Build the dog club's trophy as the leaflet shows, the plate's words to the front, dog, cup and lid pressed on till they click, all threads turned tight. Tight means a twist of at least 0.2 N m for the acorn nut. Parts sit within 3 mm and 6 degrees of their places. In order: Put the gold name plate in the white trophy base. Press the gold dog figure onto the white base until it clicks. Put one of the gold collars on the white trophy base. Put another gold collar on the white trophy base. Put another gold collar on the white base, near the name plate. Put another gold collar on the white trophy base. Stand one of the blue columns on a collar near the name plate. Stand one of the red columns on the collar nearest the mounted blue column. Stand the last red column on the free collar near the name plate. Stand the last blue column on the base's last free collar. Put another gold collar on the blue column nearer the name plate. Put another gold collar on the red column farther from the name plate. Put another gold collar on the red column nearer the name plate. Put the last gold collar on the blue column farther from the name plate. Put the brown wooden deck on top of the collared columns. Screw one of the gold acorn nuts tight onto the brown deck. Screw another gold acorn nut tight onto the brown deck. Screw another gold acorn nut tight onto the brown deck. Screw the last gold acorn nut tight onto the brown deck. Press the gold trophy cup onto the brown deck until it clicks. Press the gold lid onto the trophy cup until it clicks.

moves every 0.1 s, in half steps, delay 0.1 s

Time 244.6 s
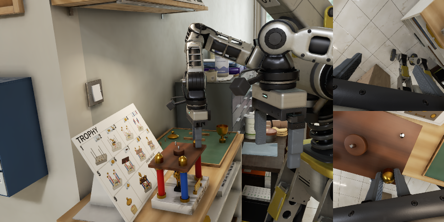C514 R521594494498600500496500600025e532505557 L550560389500600500482500598110e614522358

R500500500500608500500e500500496
R500500500500608500500
R500500500500610500500
R500500500500608500500e507480483
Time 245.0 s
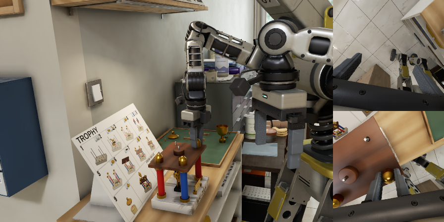C514 R521594494498600501570500571025e532504555 L550560389500600500482500598110e614522358

R500500500500594500510
R500500500500518500509
R499500502500434500500e496512511
R499500502500396500500
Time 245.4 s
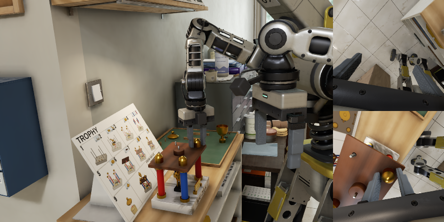C514 R521594494499600502591500542034e533501553 L550560389500600500482500598110e614522358

R500500500500390500500e494518515
R500500500500390500500
R501500498500390500500
R500500500500390500500e496518516
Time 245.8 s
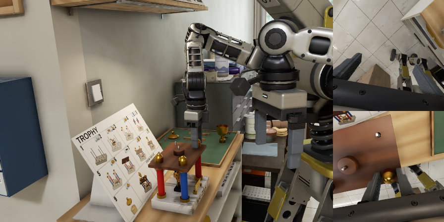C514 R521594494498600500540500592034e531505556 L550560389500600500482500598110e614522358

R500500500500388500500
R500500500501388498500e496516511
R500500500500390500500
R500500500500390500500
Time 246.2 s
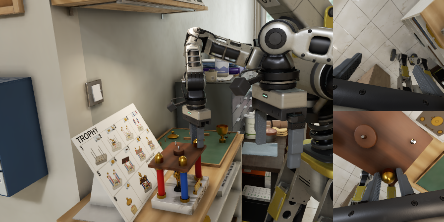C514 R521594494499600499449501586034e530509559 L550560389500600500482500598110e614522358

R499500502500390500500e499512508
R500500500500390500500
R500500500500390500500
R500500500500390500500e496516505
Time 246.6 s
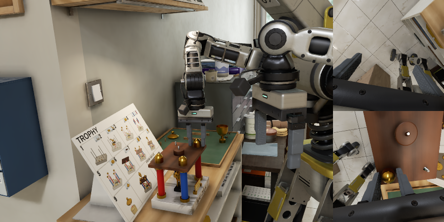C514 R521594494500600498402500521034e530513562 L550560389500600500482500598110e614522358

R500500500500390500500
R500500500500388500500e497510501
R500502500500388500500
R498500499500390500500
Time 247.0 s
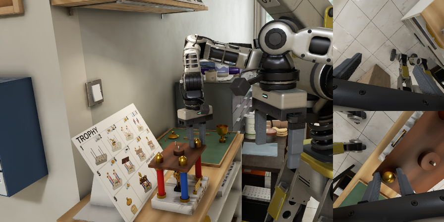C514 R521594494502600498419501441034e529516562 L550560389500600500482500598110e614522358

R498500499500390500500e496512499
R500500500500390500500
R501500498500390500500e497508501
R500500500500390500500
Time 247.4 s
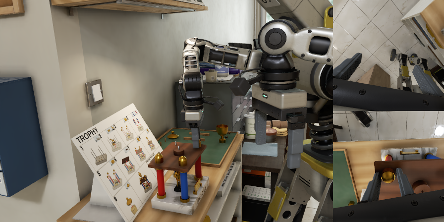C514 R521594494502600500489501401034e528519562 L550560389500600500482500598110e614522358

R500498500500390500500e498504499
R500500500500390500500
R500500500500388500500e499504502
R500500500498388499500
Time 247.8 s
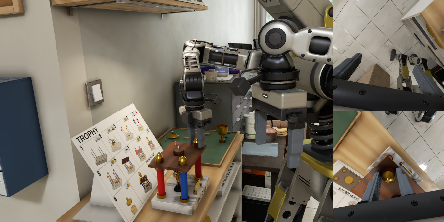C514 R521594494501600502566501425034e528521562 L550560389500600500482500598110e614521358

R500500500498398499500e500504504
R500500500500436500500
R500500500
hold
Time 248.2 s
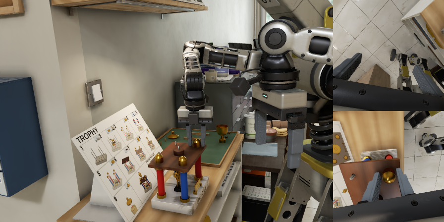C514 R521594494500600502597500476034e528521562 L550560389500600500482500598110e614522358

R502500501500500500500
R500500500500508500488
R500500500500546500500
R500500500500588500500
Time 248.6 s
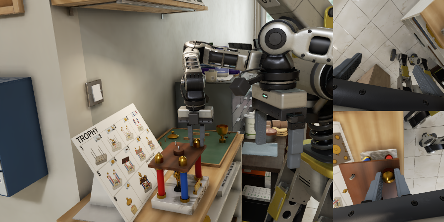C514 R521594494500600502595500469025e528521562 L550560389500600500482500598110e614522358

R500500500500608500500e501490496
R500500500500610500495
R500500500500610500500
R500500500500610500500e503488499
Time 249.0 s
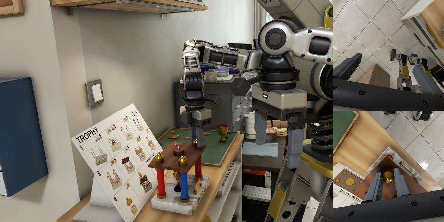C514 R521594494502600501545500411025e528520562 L550560389500600500482500598110e614522358

R500500500500612500500
R500500500500612500500
R500500500500610500500e503490499
R500500500500610500500
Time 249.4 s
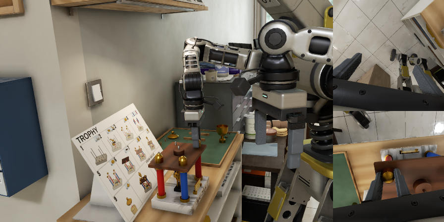C514 R521594494502600499464500407025e528519563 L550560389500600500482500598110e614522358

R500500500500610500500
R500500500500610500500e503486497
R500500500500610500500
R500500500500612500500e504484495
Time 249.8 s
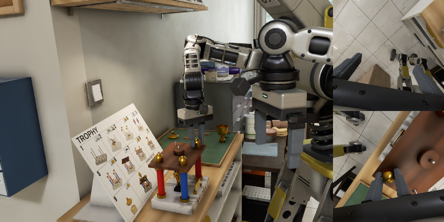C514 R521594494501600498407500464025e529516563 L550560389500600500482500598110e614522358

R500500500500612500500
R500500500500610500500
R500500500500610500500e504482491
R500500500500610500500
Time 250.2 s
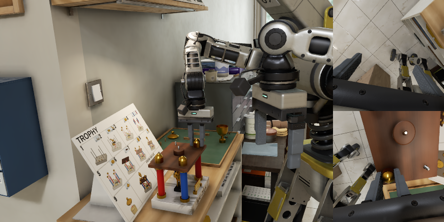C514 R521594494499600498411500545025e530513562 L550560389500600500482500598110e614522358

R500500500500610500500
R500500500500612500500e503482486
R500500500500612500500
R500500500500610500500e504480484
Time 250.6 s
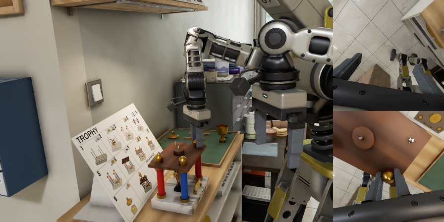C514 R521594494498600499474500596025e531509559 L550560389500600500482500598110e614522358

R500500500500610500500
R500500500500612500500
R500500500500610500500e507480483
R500500500500610500500
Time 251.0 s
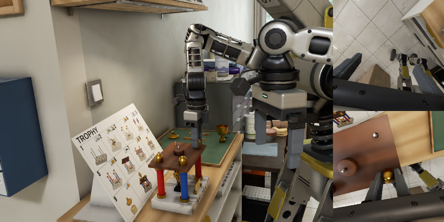C514 R521594494498600501554500584025e531506557 L550560389500600500482500598110e614522358

R500500500500610500500
R500500500500596500510e507480483
R500500500500518500509
R500500500500436500500
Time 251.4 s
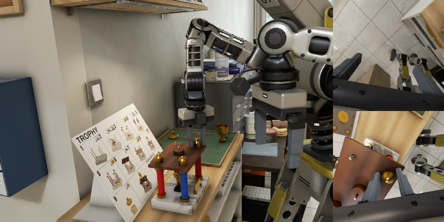C514 R521594494499600502595500530035e533501553 L550560389500600500482500598110e614522358

R499502502500396500500
R500500500500390500500e494518515
R500500500500390500500
R500500500500390500500e497516514
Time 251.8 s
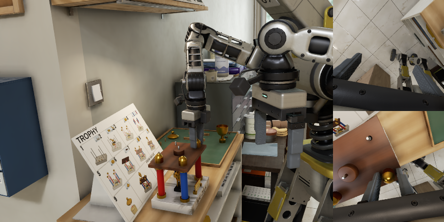C514 R521594494498600501549500587034e532505556 L550560389500600500482500598110e614522358

R500500500500390500500
R500500500500388500500
R500500500500388500500e496516511
R500500500500390500500
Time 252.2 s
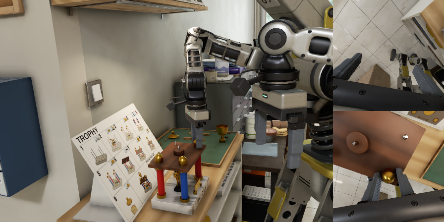C514 R521594494498600499468501595034e531509559 L550560389500600500482500598110e614522358

R500500500500390500500
R500500500500390500500e497516507
R500500500500390500500
R500500500502390501500e497512503
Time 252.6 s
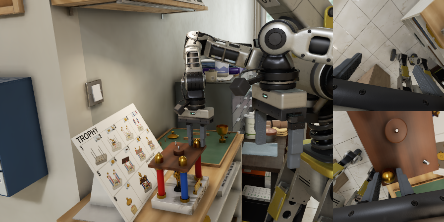C514 R521594494499600498409500541034e530512561 L550560389500600500482500598110e614522358

R500500500500390500500
R500500500500388500500e497512501
R500500500500388500500
R500500500500390500500
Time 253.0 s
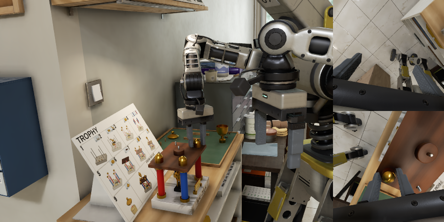C514 R521594494501600498409500459034e529516563 L550560389500600500482500598110e614522358

R498500499500390500500e497510501
R500502500500390500500
R500500500500390500500e498504495
R500500500500390500500
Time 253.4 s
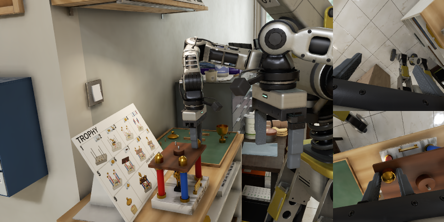C514 R521595494502600500469500405034e528518563 L550560389500600500482500598110e614522358

R500500500500390500500
R500500500500390500500e497510497
R498500499500388500500
R500500500500388500500e498506499
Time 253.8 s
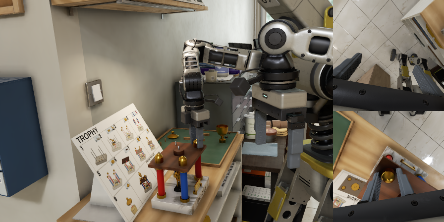C514 R521594494502600502549500413034e528520562 L550560389500600500482500598110e614522358

R500500500500390500500
R500500500498398499500
R500500500500436500500
R500500500500478500500e501494498
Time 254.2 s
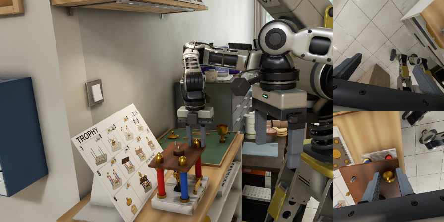C514 R521595494501600502596500472034e527522562 L550560389500600500482500598110e614522358

R501500498500496500500
hold
R500500500500508500488
R500500500500548500500
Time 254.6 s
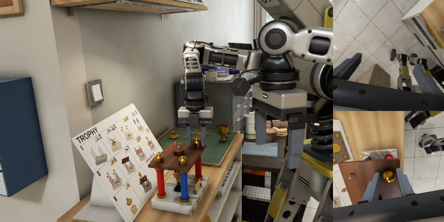C514 R521594494500600502597500475033e528522562 L550560389500600500482500598110e614522358

R499500502500588500500
R500500500500606500500e502492501
R500500500500610500494
R500500500500612500500e503488499
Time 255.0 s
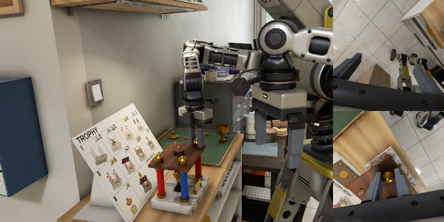C514 R521595494502600502563500422026e528521562 L550560389500600500482500598110e614522358

R500500500500612500500
R500500500500610500500
R500500500500610500500e503490499
R500500500500610500500
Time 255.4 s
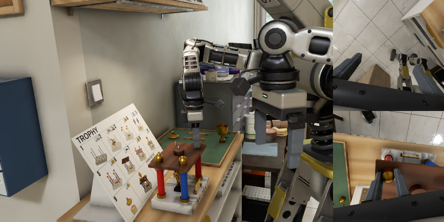C514 R521595494502600500484500401025e528519563 L550560389500600500482500598110e614522358

R500500500500610500500
R500500500500610500500e503488497
R500500500500610500500
R500500500500612500500
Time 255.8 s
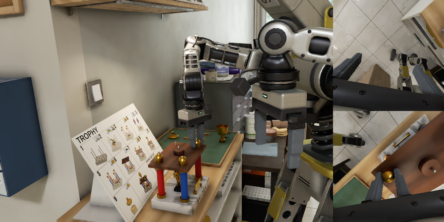C514 R521595494501600498416500445025e529517563 L550560389500600500482500598110e614522358

R500500500500612500500e503484493
R500500500500610500500
R500500500500610500500
R500500500500612500500e504482491
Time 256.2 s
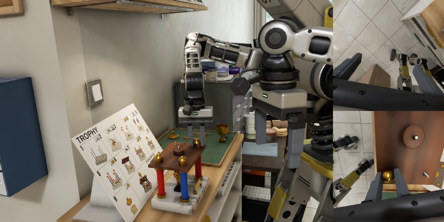C514 R521595494500600498403500525025e530514562 L550560389500600500482500598110e614522358

R500500500500612500500
R498500499500610500500
R498500499500610500500e503484486
R498500499500610500500
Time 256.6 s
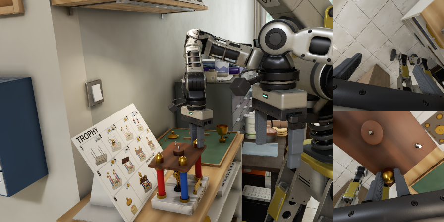C514 R522595494498600499454500589025e530511560 L551560389500600500482500598110e614522358

R498500499500612500500e503482486
R498500499500612500500
R498500499500610500500e504480484
R497500501500610500500
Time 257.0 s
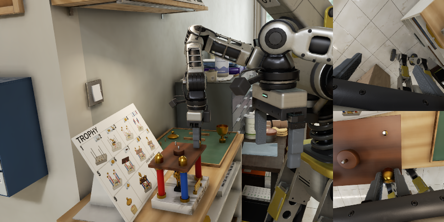C514 R522595494498600500535500594025e531507557 L551560389500600500482500598110e614522358

R497500501500610500500
R499500502500612500500e507480483
R499500502500596500510
R499500502500518500509
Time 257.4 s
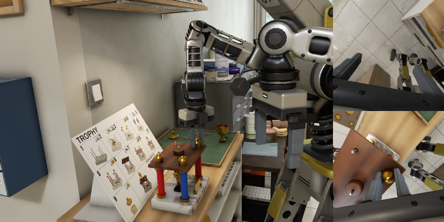C514 R521595494499600502592500538025e532503554 L550560389500600500482500598110e614522358

R499500502500436500500
R499500502500396500500e495516513
R499500502500390500500
R499500502500388500500
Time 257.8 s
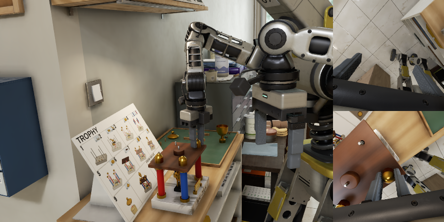C514 R521595494498600501566500575027e532504555 L550560389500600500482500598110e614522358

R500500500500388500500e497518514
R500500500500390500500
R503500499500390500500e496516509
R500500500500390500500
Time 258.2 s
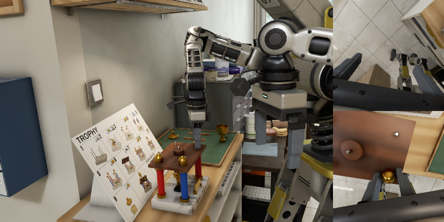C514 R521595494498600499489500599034e531508559 L550560389500600500482500598110e614522358

R500500500500388500500
R499502502500390500500e497514507
R500500500500390500500
R500500500500390500500
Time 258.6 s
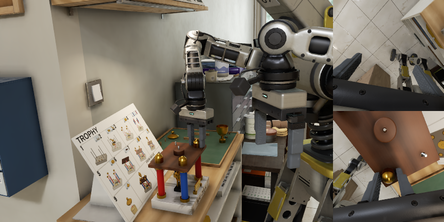C514 R521595494499600498419501559034e530512561 L550560389500600500482500598110e614522358

R500500500500390500500e498514506
R500500500500390500500
R500500500500388500500
R500500500500388500500e497510501
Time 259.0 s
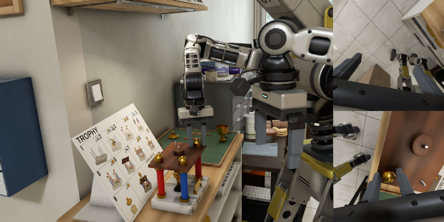C514 R521595494501600498402501479034e529515562 L550560389500600500482500598110e614522358

R498500499500390500500
R500500500500390500500
R500502500500390500500e497508497
R500500500499390502500
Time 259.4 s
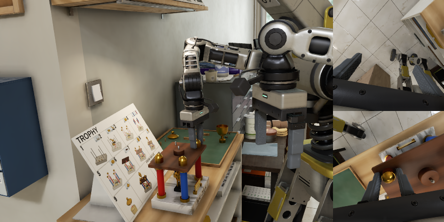C514 R521595494503600499450501414034e529519563 L550560389500600500482500598110e614522358

R501500498500390500500
R500500500500390500500e497508497
R498500499500388500500
R500500500500388500500
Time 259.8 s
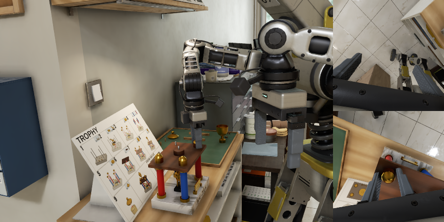C514 R521595494502600501530501405034e528520562 L550560389500600500482500598110e614522358

R500500500500390500500e499506502
R500500500498390499500
R500500500500398500500e500502500
R500500500500436500500
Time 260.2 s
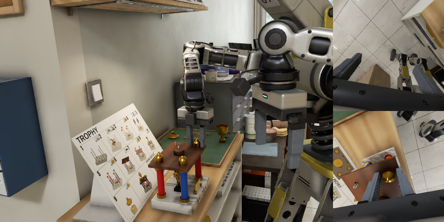C514 R521595494501600502591500458034e528522562 L550560389500600500482500598110e614522358

R500500500500476500500
hold
hold
R500500500500548500488
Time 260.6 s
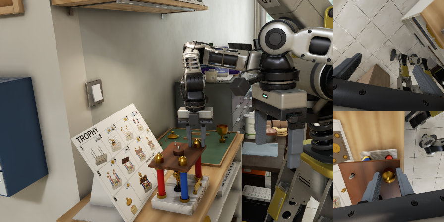C514 R521595494500600502597500476034e528522562 L550560389500600500482500598110e614522358

R500500500500594500500e501494498
R500500500500610500500
R500500500500610500500
R500500500500610500493e502490501
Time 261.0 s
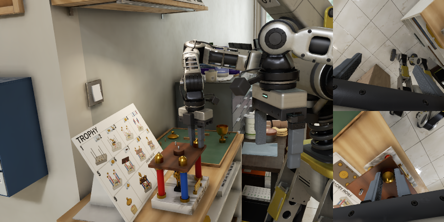C514 R521595494502600502562500422026e528521562 L550560389500600500482500598110e614522358

R500500500500610500504
R500500500500612500500
R500500500500612500500e504488501
R500500500500610500500
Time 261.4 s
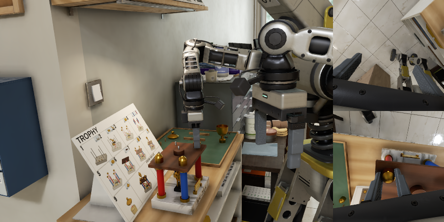C514 R521595494502600500484500401026e528520563 L550560389500600500482500598110e614522358

R500500500500610500500
R500500500500610500500e503484497
R500500500500610500500
R500500500500610500500
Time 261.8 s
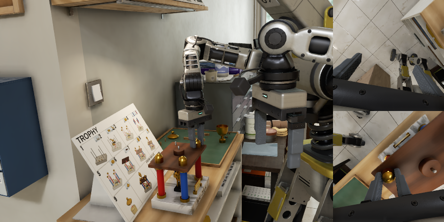C514 R521595494501600498416500445026e529517563 L550560389500600500482500598110e614522358

R500500500500612500500e503486497
R500500500500612500500
R500500500500610500500
R500500500500610500500e503484493
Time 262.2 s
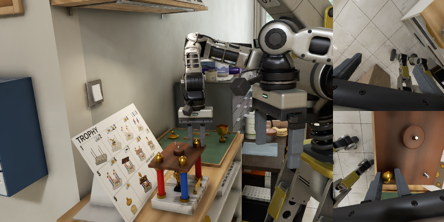C514 R521595494500600498403500526026e529514562 L550560389500600500482500598110e614522358

R500500500500610500500
R500500500500610500500
R500500500500612500500e503482488
R500500500500612500500
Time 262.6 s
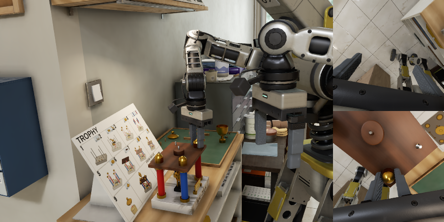C514 R521595494498600499454500589026e530512561 L550560389500600500482500598110e614522358

R500500500500610500500e503482486
R500500500500610500500
R500500500500612500500e505482483
R500500500500612500500
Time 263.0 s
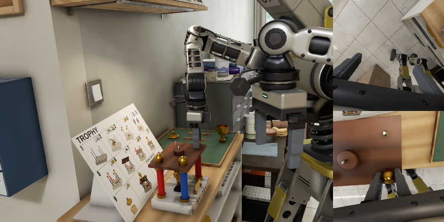C514 R521595494498600500535500594026e531508558 L550560389500600500482500598110e614522358

R500500500500610500500e506482485
R500500500500610500500
R500500500500596500510
R500500500500520500507e501494496
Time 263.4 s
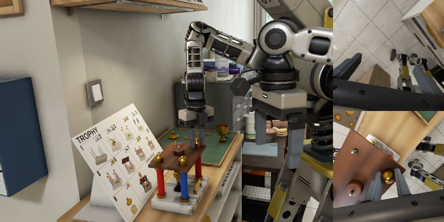C514 R521595494499600502592500538027e532504554 L550560389500600500482500598110e614522358

R500500500500440500500
R500500500500402500500
R500500500500396500500e496514516
R499500502500396500500
